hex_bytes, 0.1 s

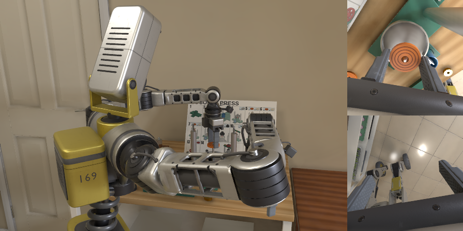R 205 505 837, 0 100 0, 37 0 -93, 110. L 148 567 1402, 1 100 -1, 27 -1 -96, 51. Base. Camera 720, -1 30 95, 100 3 0

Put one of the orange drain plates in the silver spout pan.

8008008008008008000007FF7FC89A80280C801933800800800
